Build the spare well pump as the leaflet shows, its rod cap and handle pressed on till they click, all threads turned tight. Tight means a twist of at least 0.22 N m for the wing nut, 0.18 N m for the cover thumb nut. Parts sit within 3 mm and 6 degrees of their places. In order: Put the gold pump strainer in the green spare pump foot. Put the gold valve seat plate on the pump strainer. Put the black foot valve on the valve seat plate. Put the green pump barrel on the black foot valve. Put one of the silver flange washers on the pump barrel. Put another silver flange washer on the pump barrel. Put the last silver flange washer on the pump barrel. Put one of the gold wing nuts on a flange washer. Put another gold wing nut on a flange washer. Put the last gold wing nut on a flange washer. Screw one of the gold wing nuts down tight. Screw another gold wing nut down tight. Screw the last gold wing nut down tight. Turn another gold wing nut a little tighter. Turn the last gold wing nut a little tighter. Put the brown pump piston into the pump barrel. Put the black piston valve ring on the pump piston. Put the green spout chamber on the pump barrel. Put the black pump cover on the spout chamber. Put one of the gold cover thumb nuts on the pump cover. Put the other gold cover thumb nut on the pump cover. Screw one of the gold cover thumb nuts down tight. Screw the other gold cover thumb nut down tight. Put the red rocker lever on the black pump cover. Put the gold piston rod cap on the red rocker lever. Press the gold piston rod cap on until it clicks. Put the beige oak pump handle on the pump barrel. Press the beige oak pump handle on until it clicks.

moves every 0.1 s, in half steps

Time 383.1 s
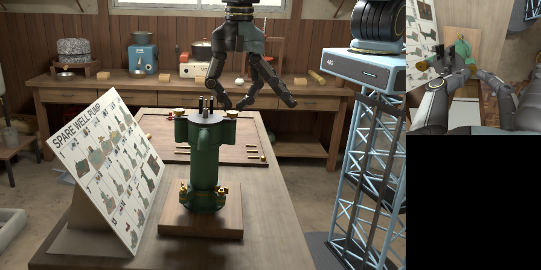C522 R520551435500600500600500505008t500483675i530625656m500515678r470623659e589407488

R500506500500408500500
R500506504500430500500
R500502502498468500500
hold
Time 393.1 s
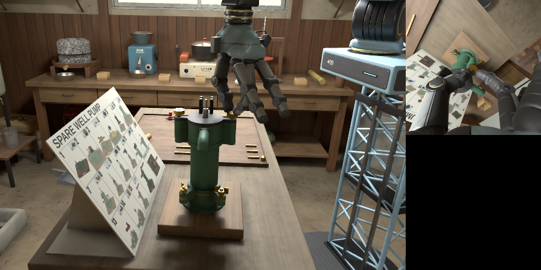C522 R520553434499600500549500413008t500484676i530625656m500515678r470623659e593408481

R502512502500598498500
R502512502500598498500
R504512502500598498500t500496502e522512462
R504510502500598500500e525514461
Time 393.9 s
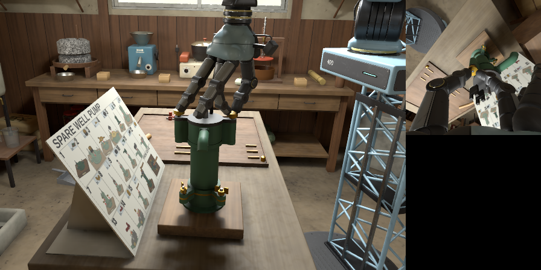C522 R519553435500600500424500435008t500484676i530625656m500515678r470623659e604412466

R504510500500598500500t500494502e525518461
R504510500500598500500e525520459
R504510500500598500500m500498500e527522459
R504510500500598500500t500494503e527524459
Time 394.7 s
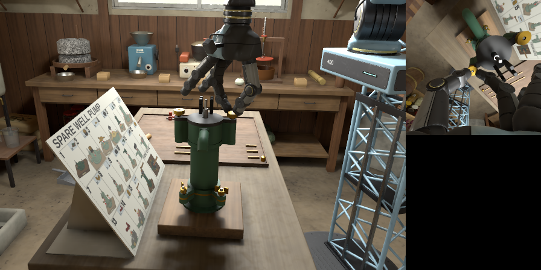C522 R520553435500600500434500575008t500483676i530625656m500515678r470623659e615420450

R502510498500594500500e527536457
R502510498500594502500
R502510498502594500500
R502510498502594500500
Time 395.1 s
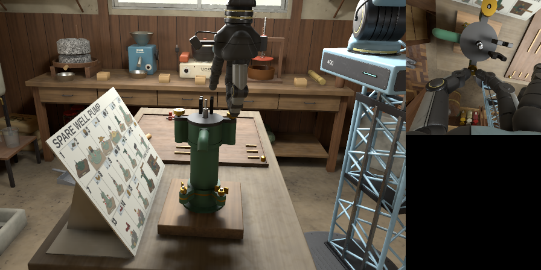C522 R520553435500600500499500600008t500483676i530625656m500514678r470623659e620427442

R500510498502592500500e523544456
R500510498500590500500m500500499e523546456
R500510498500572500500
R500508500502538500500m500501500
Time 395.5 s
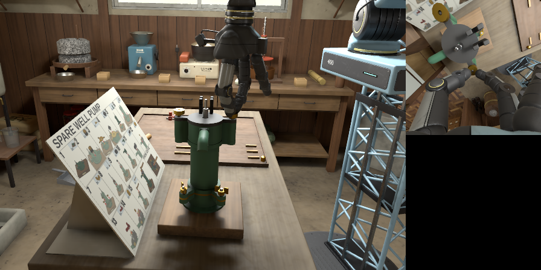C522 R520553435500600499558501581008t500483676i530625656m500514677r470623659e625435435

hold
hold
hold
R498502500
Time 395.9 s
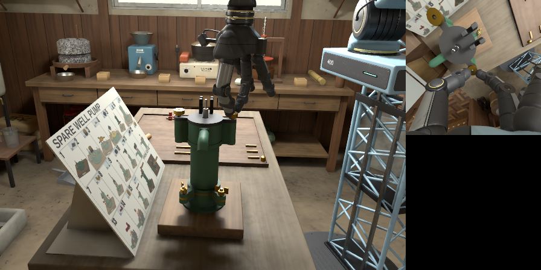C522 R520553435500600500562500578009t500482676i530625656m500515678r470623659e625435434

R498496500500494500500
R498494500500462500500t500496502
R500492502502430498500t500500501
R500492502500414498500t500503498e482464532
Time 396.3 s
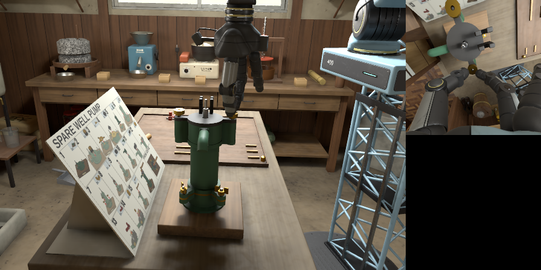C522 R520552435500600500530500595013t500478678i530625656m500515678r470623659e624431438

R498496500500408500500t500504498
R500498500500408500500t500504498
R500500500500408500500
R498500502500408500500e476470537
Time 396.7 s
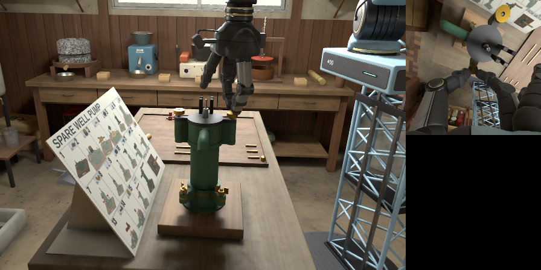C522 R520552435500600500461500592009t500482676i530625656m500515678r470623659e619423446

R498500500500408498500
R500500500500408498500e476474535
R500500502498408500500
R500498500498406500500
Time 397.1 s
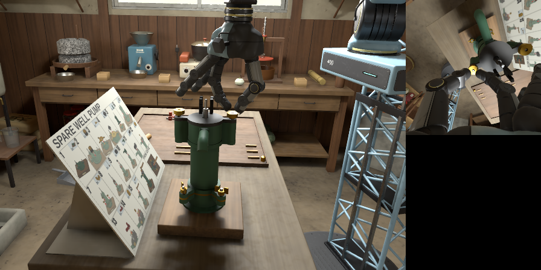C522 R520552435500600500410500544009t500483676i530625656m500515678r470623659e613417454

R500498500500404500500e476478537
R500500500500404498500
R500500498500404498500
R500500500500404500500e476484533
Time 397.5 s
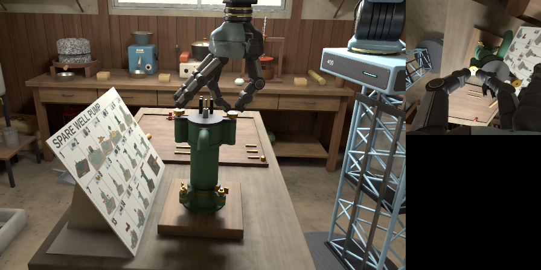C522 R520552434500600500404500472009t500483676i530625656m500515678r470623659e607413463

R502500500500404500500
R502500500500404500500
R500500500498404498500e476488533
R500500502498406498500
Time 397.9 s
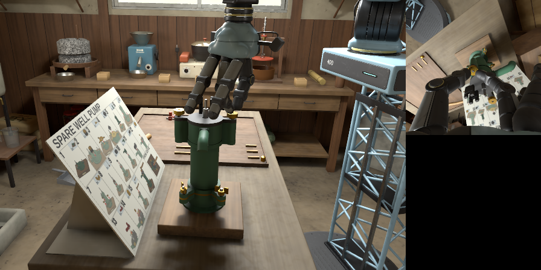C522 R520552435500600500447500415009t500483676i530625656m500515678r470623659e602410470

R500500500500406500500
R500498500500404500500
R502500500500404500500
R502500500500404498500e479494528
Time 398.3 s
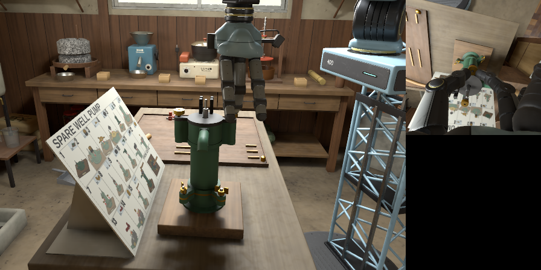C522 R520552434500600500518500402009t500483676i530625656m500515678r470623659e597408477

R502500500500404498500
R500500500498406500500
R500500502498408500500
R500498502500410500500e481498524
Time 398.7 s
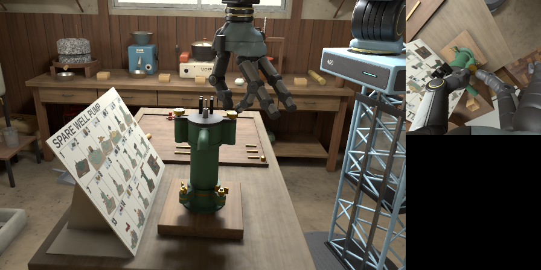C522 R520551435500600500578500438009t500483676i530625656m500515678r470623659e592407484

R500500500500408500500
R500500500500408498500
R500500504500408498500e479500526
R500502502498408500500
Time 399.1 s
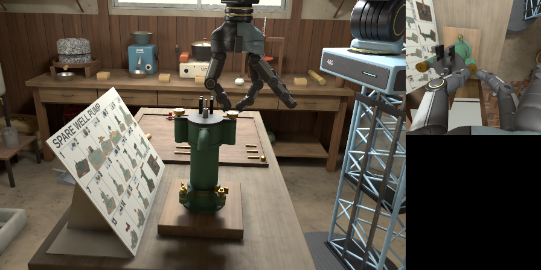C522 R520552435500600500600500504009t500483676i530625656m500515678r470623659e587407490

R502504500498408500500
R500504502500414500500
R498504502500444500500
R500502500
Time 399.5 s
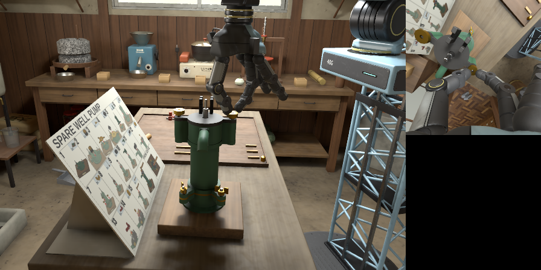C522 R520553435500600500585500553009t500483676i530625656m500515678r470623659e582407495

R502500500500498500500
hold
hold
R500506500
R500512500500504500500
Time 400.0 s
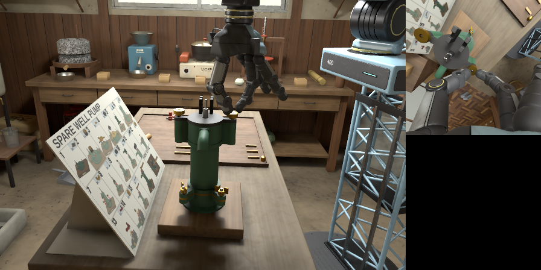C522 R520553435500600500585500552009t500483676i530625656m500515678r470623659e582408495

R500510500500526500500e492504499
R500510500500554500500
R500510500500568500500t500499501
R502508500500578498500
